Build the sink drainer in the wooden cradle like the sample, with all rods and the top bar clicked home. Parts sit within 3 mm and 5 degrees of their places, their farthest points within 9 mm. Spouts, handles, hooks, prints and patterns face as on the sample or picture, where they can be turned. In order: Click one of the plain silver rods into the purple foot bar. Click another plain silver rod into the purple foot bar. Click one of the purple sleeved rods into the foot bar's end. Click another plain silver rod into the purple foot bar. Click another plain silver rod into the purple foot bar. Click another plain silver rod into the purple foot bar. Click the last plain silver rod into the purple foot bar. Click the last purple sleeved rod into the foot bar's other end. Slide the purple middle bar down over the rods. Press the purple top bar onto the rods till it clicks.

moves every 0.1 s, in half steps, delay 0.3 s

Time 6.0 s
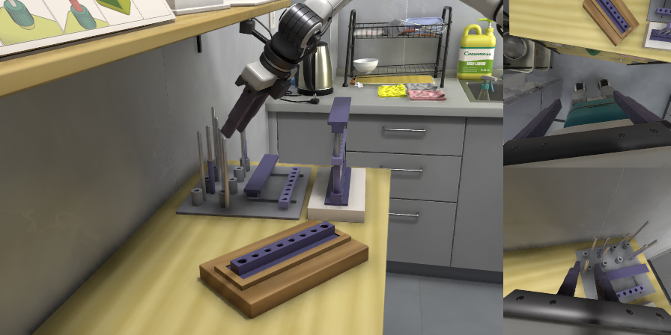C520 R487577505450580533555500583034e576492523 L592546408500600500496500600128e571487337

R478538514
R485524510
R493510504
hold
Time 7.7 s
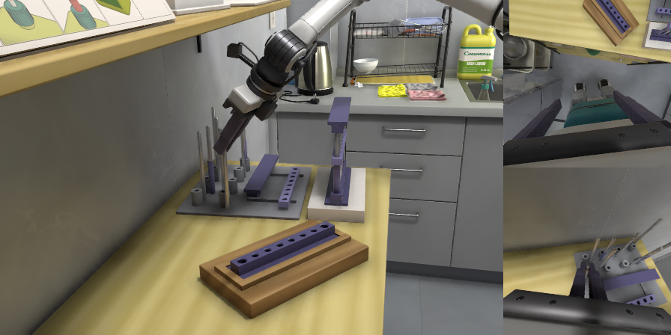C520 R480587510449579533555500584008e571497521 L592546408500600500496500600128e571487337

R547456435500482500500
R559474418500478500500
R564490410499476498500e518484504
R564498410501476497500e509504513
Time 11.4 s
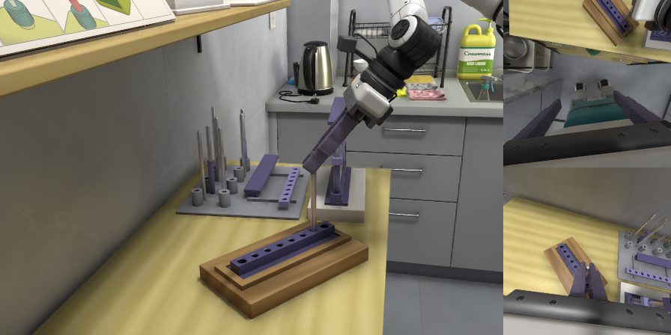C520 R521581458439579507511500599010e574491518 L592546408500600500496500600128e571487337

R500454500
R504432507502500499500
R511420521508504498520e540466515
R523422544517508498500e537478519
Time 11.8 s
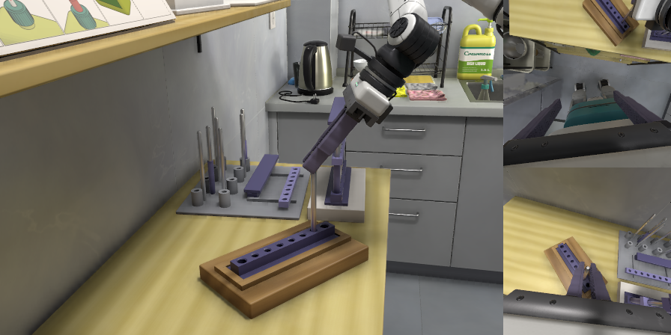C520 R521579458440579507511500599014e575489519 L592546408500600500496500600128e571487337

R534430566524512499500e533486521
R541436578529514499500e536480517
R541436583530514498500e540472511
R539436583531514500500e542474512
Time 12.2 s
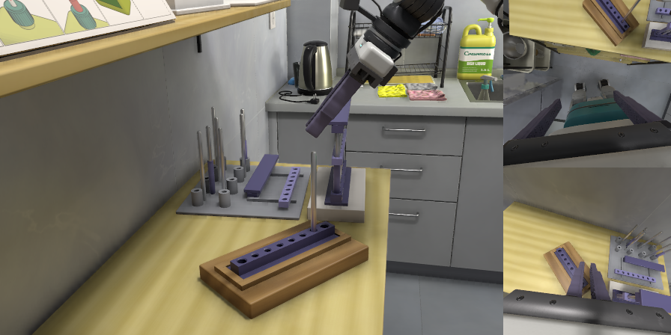C520 R524563463441579513514494599020e583483522 L592546408500600500496500600128e571487337

R538440586530514500500e544482515
R535444590528512501500e550490523
R531446594526510502500e557496531
R524452598521508505500
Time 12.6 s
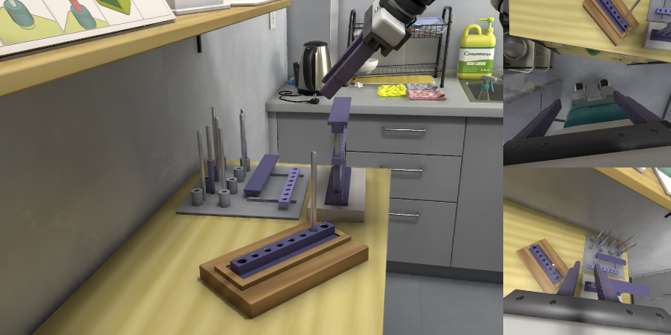C520 R533549480443575535522473594034e592479526 L592546408500600500496500600128e571487337

R518456599517508507500e567524551
R510462601515506508500e574530552
R503468602512502510500e572560560
R496476601506498511500
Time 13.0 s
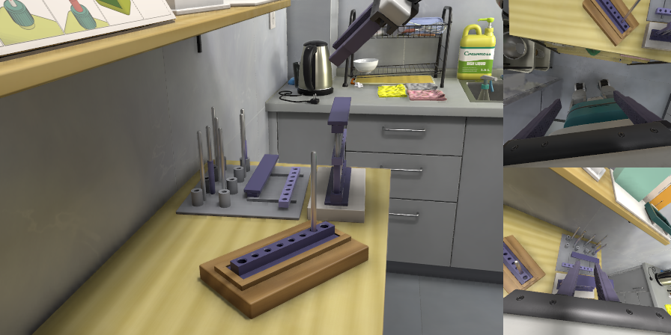C520 R539537500445566551529458586034e604479535 L592546408500600500496500600128e571487337

R491486599502498512500
R484500591499498516500
R477512582498496517500
R469528575492494520500e503706505
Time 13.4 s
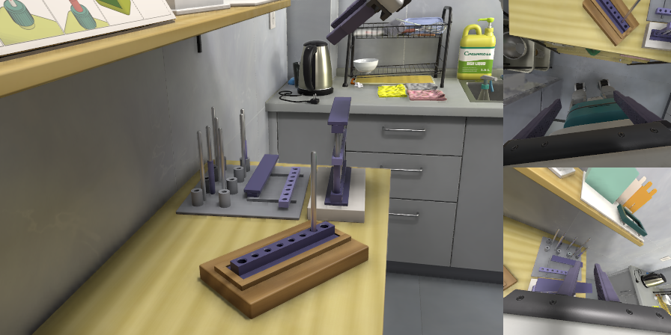C520 R541530522441559555533455583034e620494548 L592546408500600500496500600128e571487336

R461548572485494523500e523694479
R459562569481494524500e541668461
R452568554481494524500e539636453
R442572539479496520500e531592459
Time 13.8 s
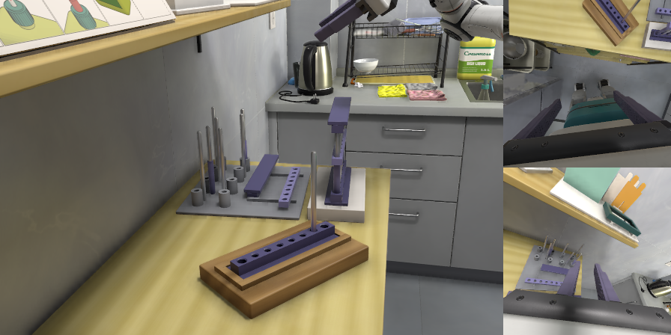C520 R536532539432553550534462586034e623535555 L592546408500600500496500600128e571487336

R431572524479498516500e524536481
R424568510480500508500e504496503
R419564499481504503500e472480512
R415558488486508498500e446474512
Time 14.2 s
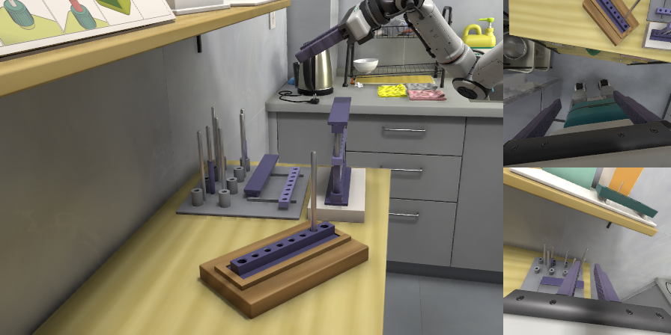C520 R525547551422549538534482592034e630564547 L592546408500600500496500600128e571487337

R418550482488508495500e429466510
R423542482489510492500e419476499
R423540486491510491500
R420540490493510490500
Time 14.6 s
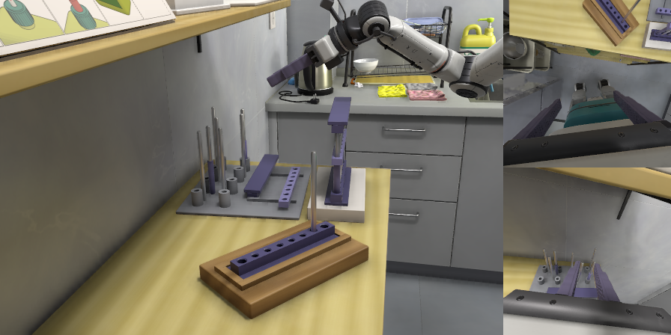C520 R508561552421552534537496593034e625561548 L592546408500600500496500600128e571487337

R423536495495508494500
R433528501495506496500
R449520506
R466512509500502500500e475494491
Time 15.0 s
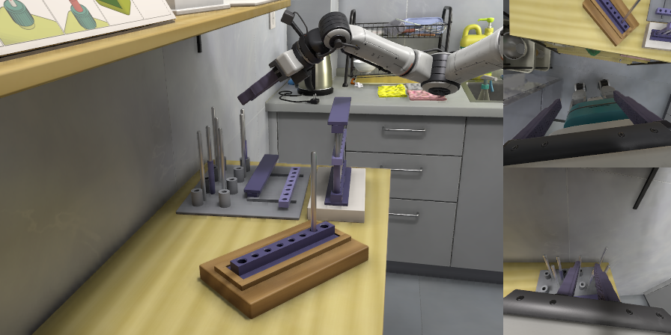C520 R491570548428560536544499590034e606559545 L592546408500600500496500600128e571487337

R484506508
hold
hold
R500500500
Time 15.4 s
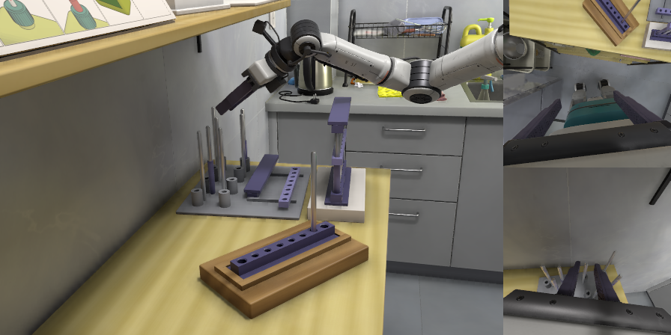C520 R480575549431562536546500589034e595561539 L592546408500600500496500600128e571487337

R498502501500500500490
R491518505
R482534509
R473546514
R472546515e488496495
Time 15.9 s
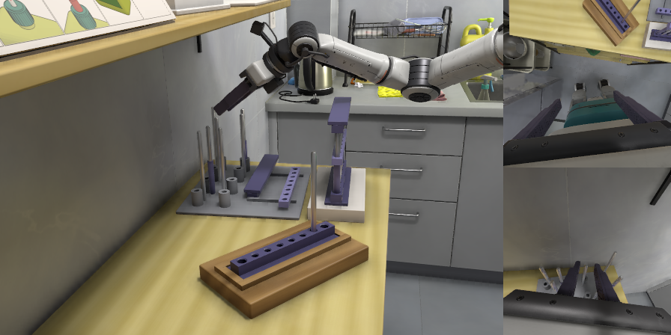C520 R479576549430562537547500589034e595560539 L592546408500600500496500600128e571487337

R477536512e489494497
R484522508e491498496
R492512502
hold
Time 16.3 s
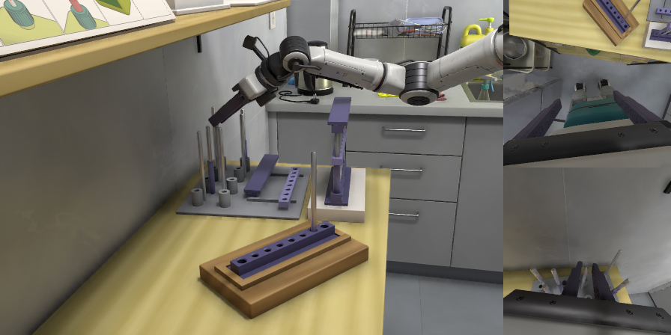C520 R474585552431562537546500589024e593561538 L592546408500600500496500600128e571487337

R500500500
R500500500499500498476
hold
hold
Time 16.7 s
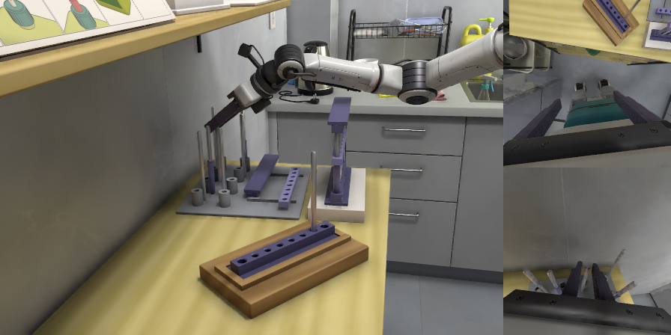C520 R472587553430562537547500589024e592561537 L592546408500600500496500600128e571487337

hold
hold
hold
R500498500
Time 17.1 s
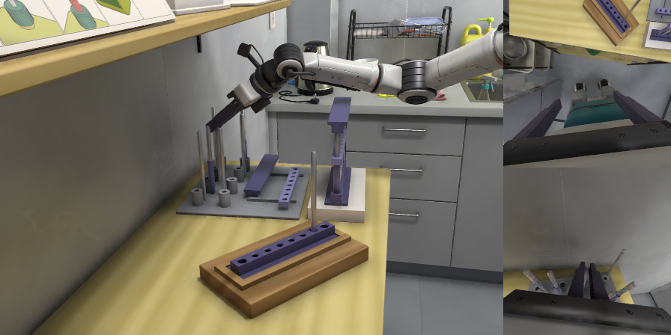C520 R472588553431563536546500589009e592561537 L592546408500600500496500600128e571487337

R500484500
R500464500
R503444496
R508432485
R523440457500504500500
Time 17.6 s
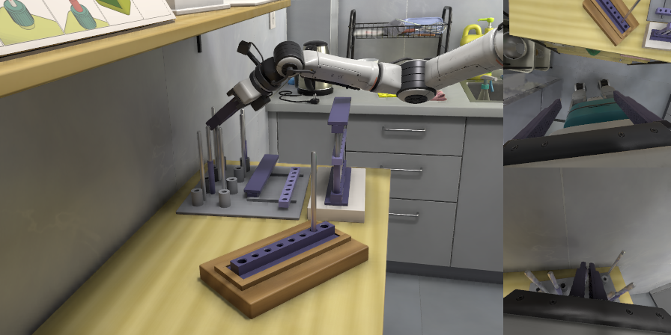C520 R472585553431562536546500589008e591561537 L592546408500600500496500600128e571487337

R535456428500506500500e495506494
R540474412501506502500e494512489
R541488405500506500500e493500495
R539498401500506500500e484488495
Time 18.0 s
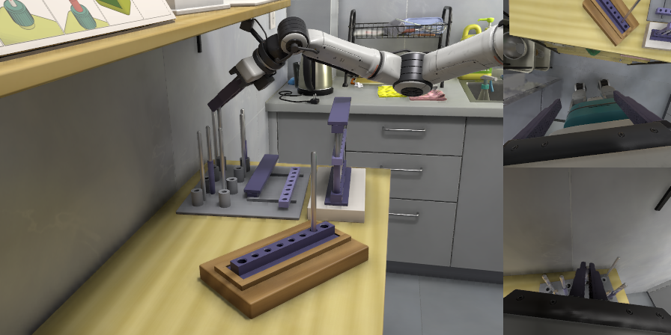C520 R475572547431562538548500588008e590557538 L592546408500600500496500600128e571487337

R535500398499506498500e475484491
R530500397499506498500e465478484
R525500397499506498500e454470477
R520500395498506501500e448468469
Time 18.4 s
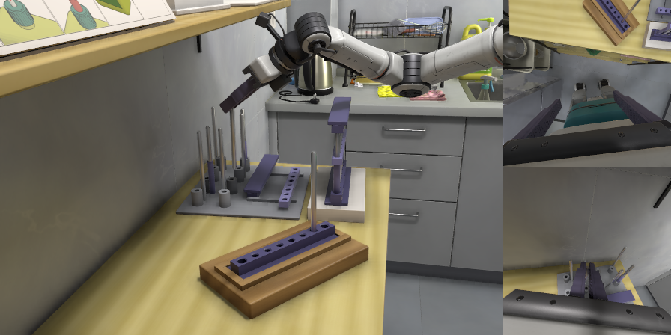C520 R484570526433562541552500585008e588557537 L592546408500600500496500600128e571487337

R515498395498504501500e443466460
R513498394499504498500e437460449
R510498393499504498500e437458440
R508498394499504498500e440456432
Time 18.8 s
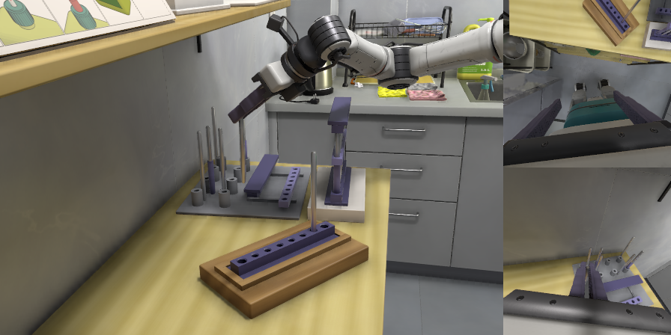C520 R489569503434562544556500583008e579551532 L592546408500600500496500600128e571487337

R506500395499504498500e443452426
R506498395500504500500e448452417
R505498393498504501500e455448413
R505498393497504499500e462440409
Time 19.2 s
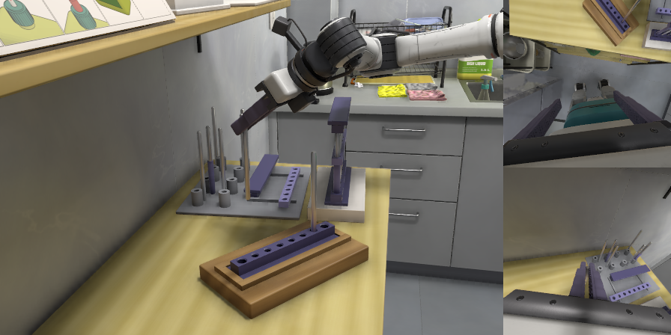C520 R491569480437562546559500581008e565542519 L592546408500600500496500600128e571487337

R505498396499504498500e470444403
R503498410e482452413 Le500498500
R502498425498502501500e490458424
R502500447e496462445
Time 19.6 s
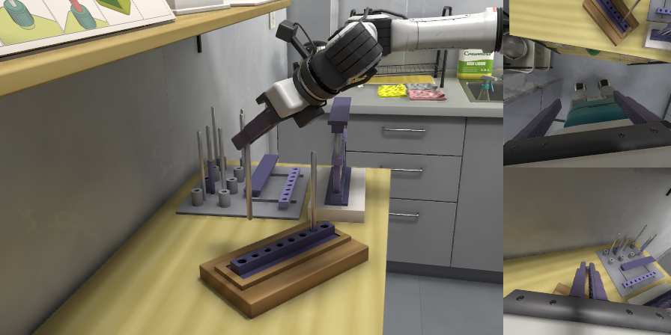C520 R492568457438562549562500579008e555531500 L592546408500600500496500600128e571487337

R501500463e500468466
R500500482
hold
R500500500
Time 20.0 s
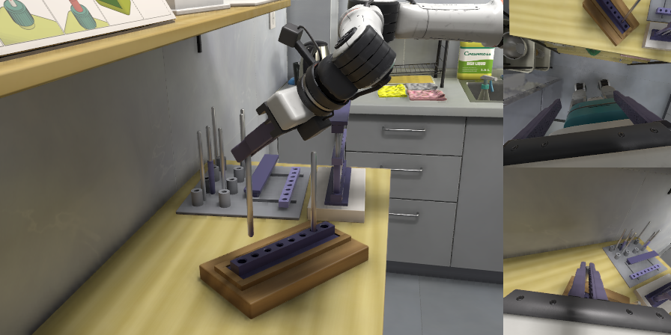C520 R493568443439562550563500577008e552521483 L592546408500600500496500600128e571487337

hold
R502502499
R505516497e500498496
R509530495e500492487
R507532496e500492487
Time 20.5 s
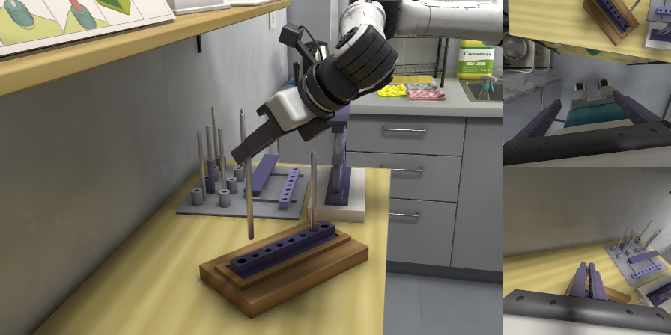C520 R493568441439562549563501578008e552519481 L592546408500600500496500600128e571487337

R504528498e500496491
R501530502e499502494
R500534500e499506494
R500536500
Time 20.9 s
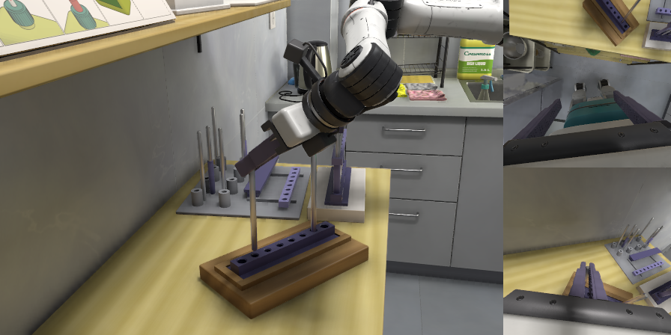C520 R494574440439562549563500578008e552518479 L592546408500600500496500600128e571487337

R500536500
R501528502
R501526502499500498500
hold
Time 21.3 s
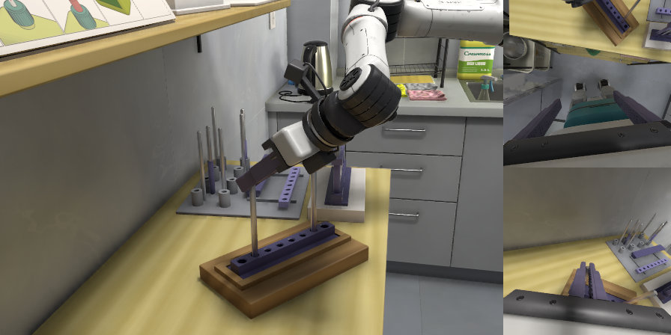C520 R494580440439562549563500578008e552519478 L592546408500600500496500600128e571487337

hold
R503514501
R501504502499500498510
R501502502499500498508
hold
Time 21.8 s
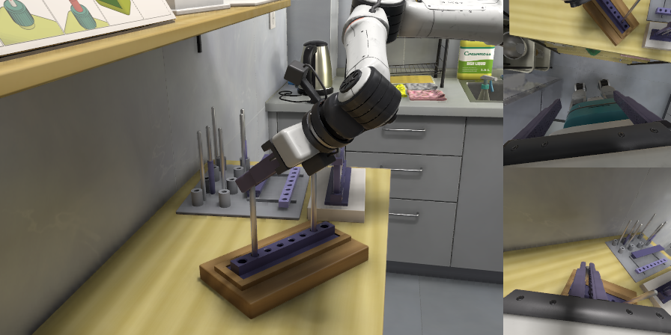C520 R494580440439561550563500577008e552519477 L592546408500600500496500600128e571487337

R501498502
R500494500
R500474500
R501454502e505462506
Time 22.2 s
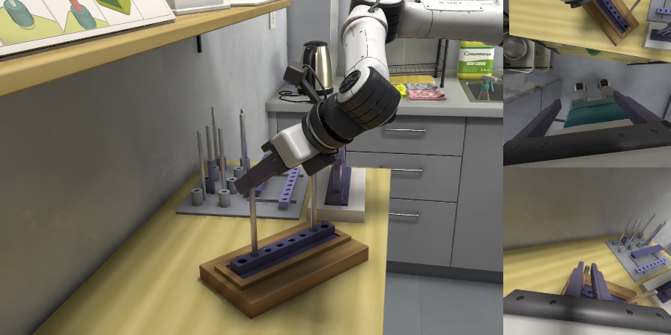C520 R494580441439562550563500577018e552519478 L592546408500600500496500600128e571487337

R501438515499498498500e509444518
R501436533499498498518e511448539
R505460565499496498500
R508488593498494496500
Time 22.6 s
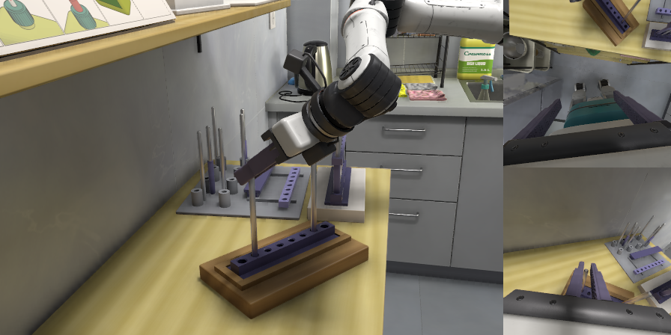C520 R494575441439562550563500577016e553515478 L592546408500600500496500600128e571487337

R508502606498494496500
R508506606498494496500
R509508604498494496500
R509508604498494496500
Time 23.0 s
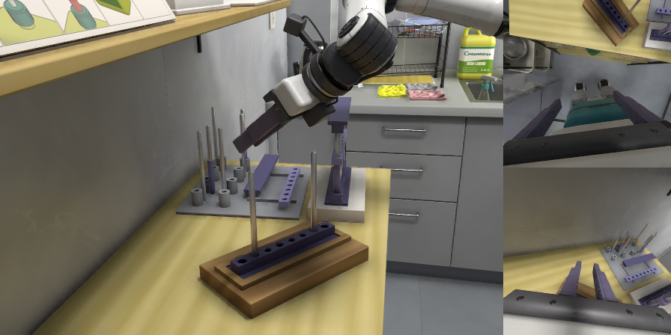C520 R495566454438563547561500580034e556507493 L592546408500600500496500600128e571487336

R508508606498492496500
R508508606498492496500
R509508604498494496500
R509506604498494496500
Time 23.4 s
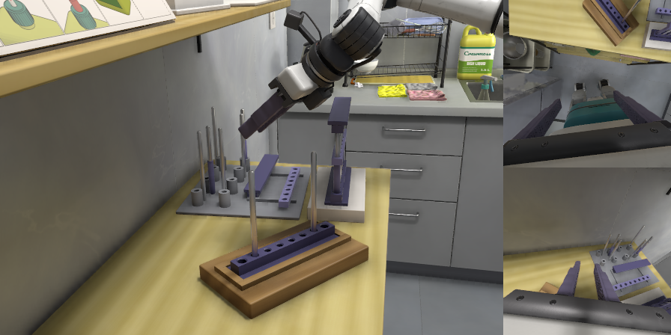C520 R497567477438565542556500583034e565507517 L592546408500600500496500600128e571487336

R510508605498494496500
R508508606499494498500
R507508605499494498500
R507506605498494496500
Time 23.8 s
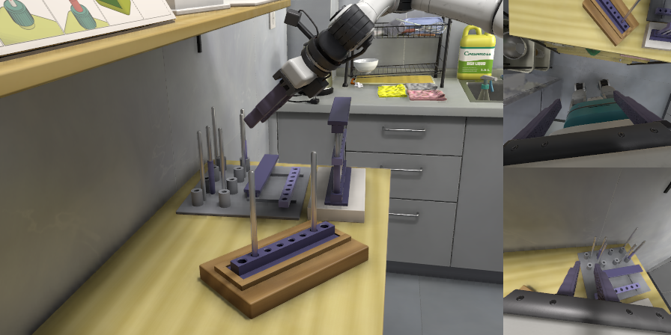C520 R499569500437568537551500586034e581511537 L592546408500600500496500600128e571487336

R509506604498494496500
R510506605499492498500
R508508606501492497500
R507508605500494496500
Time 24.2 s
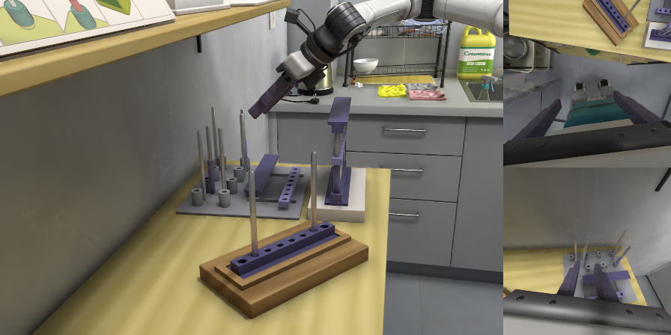C520 R501571523437570533547500588034e600518550 L592546408500600500496500600128e571487336

R502510603498494496500
R494510602499494498500
R485512589501494497500
R477512568501496497500
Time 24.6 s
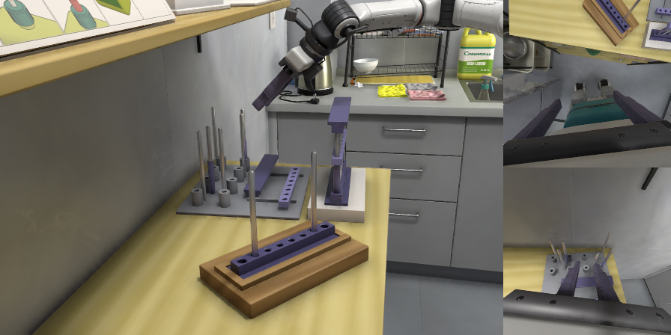C520 R502572546437572529542500591034e615524555 L592546408500600500496500600128e571487337

R471510544
R474508525
R486506512
hold
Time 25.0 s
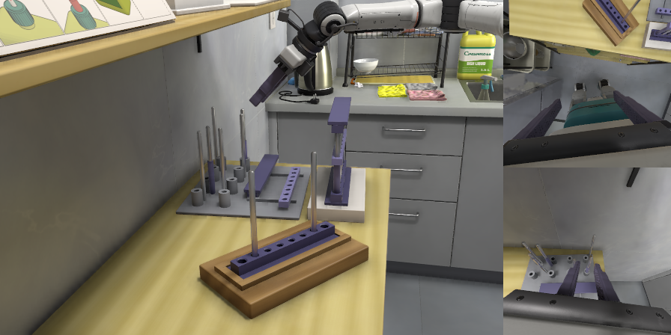C520 R499575565437573526538500593034e617525555 L592546408500600500496500600128e571487337

R500500500500500500500
hold
hold
R490516503500500500490
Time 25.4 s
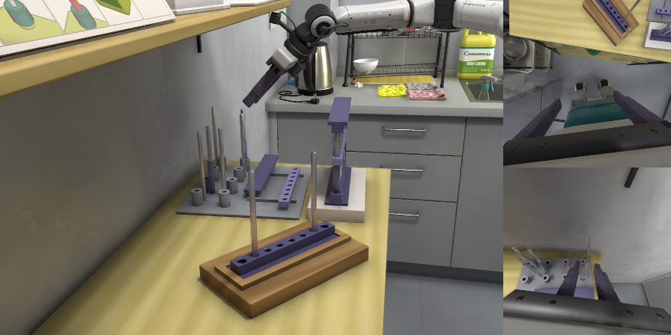C520 R496576568437573526538500593034e614524554 L592546408500600500496500600128e571487337

R480534506
R471548509
R466548509
R472538508
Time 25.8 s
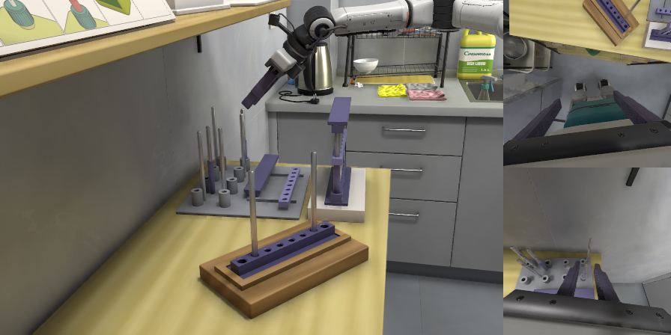C520 R495578569437573526538500593034e613524554 L592546408500600500496500600128e571487337

R483524507
R493510504
hold
hold
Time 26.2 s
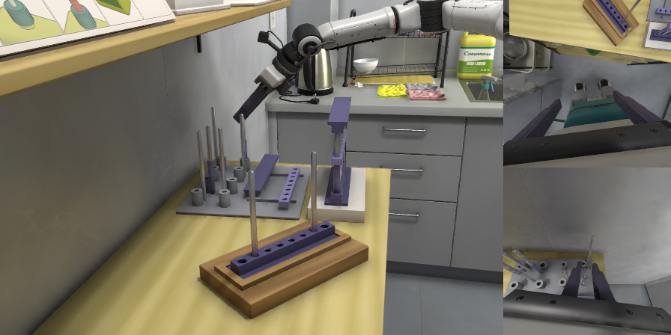C520 R488587571437573526538500593024e605524552 L592546408500600500496500600128e571487337

R500500500500500500476
hold
hold
hold
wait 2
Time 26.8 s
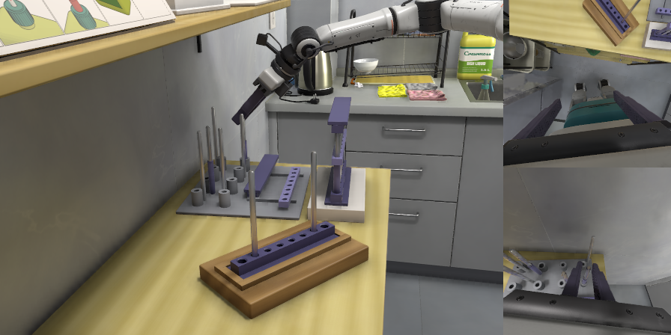C520 R488588571437573526538500593024e604524552 L592546408500600500496500600128e571487337

R500498500
R500484500
R499464498
R501442497
R505430493
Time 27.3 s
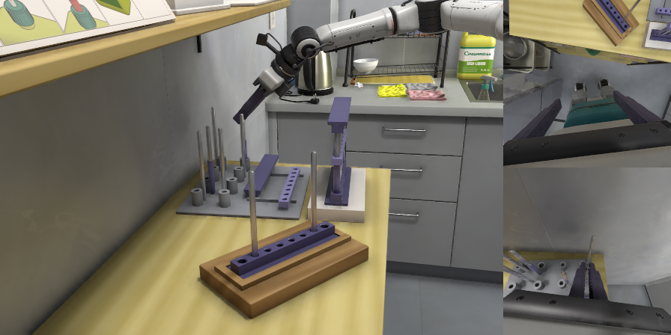C520 R488588571437573526538500593008e604524552 L592546408500600500496500600128e571487337

R520434465
R535450437500504500500
R544470421500506500500
R550488413500506500500
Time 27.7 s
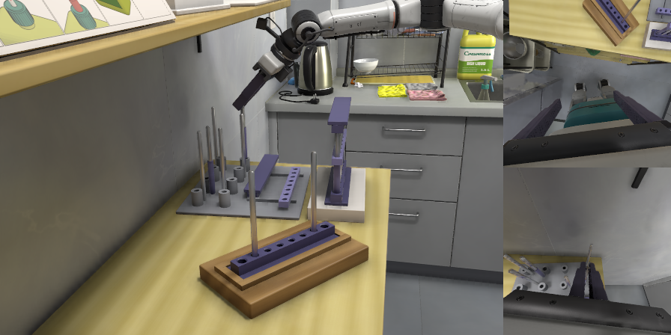C520 R488577570437573526538500593008e606523552 L592546408500600500496500600128e571487337

R550498409500506500500
R546500406500506500500
R542502404499506498500
R539504401499506498500e478486493
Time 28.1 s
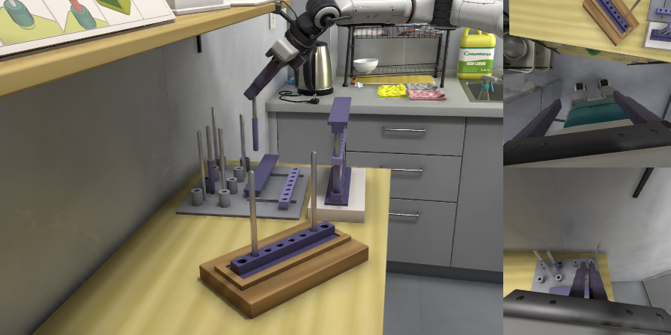C520 R497569554438573528541500591008e612523554 L592546408500600500496500600128e571487337

R536504400499506498500e466482491
R533500399500506500500e454478486
R531502398499506498500
R527500400
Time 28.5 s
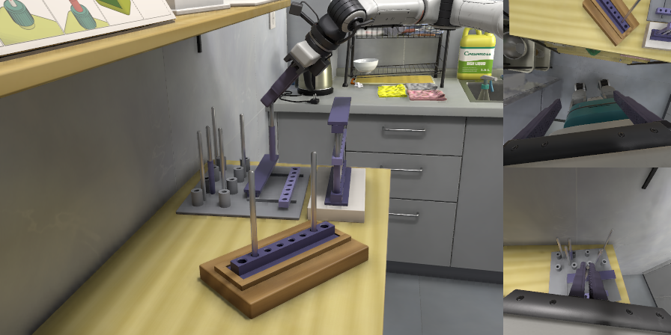C520 R507569534439573531545500589008e611522554 L592546408500600500496500600128e571487337

R524502399499504498500
R523500398498506501500
R523500398500506500500e414464439
R524498399500506500500
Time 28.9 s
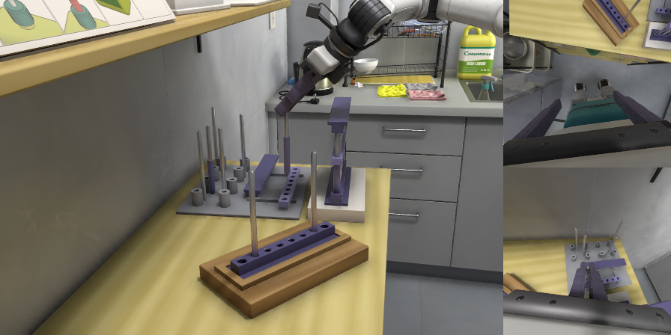C520 R514569512440573533549500587008e599518549 L592546408500600500496500600128e571487337

R524498399499506498500
R523498400497506499500
R517498412500506500500e437466413
R514500427500504500500e458450420
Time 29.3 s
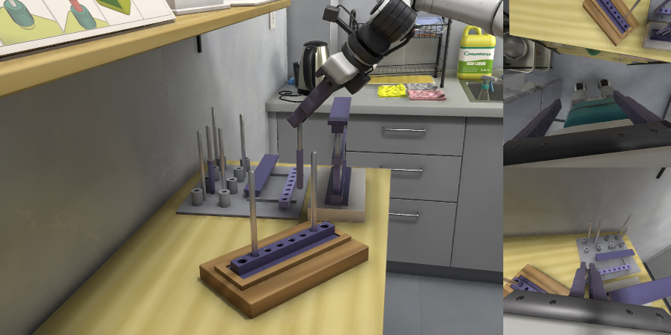C520 R519569490442573536553500585008e581511536 L592546408500600500496500600128e571487337

R512498449e479452439
R509500466497502499500e489474461
R504500482
hold
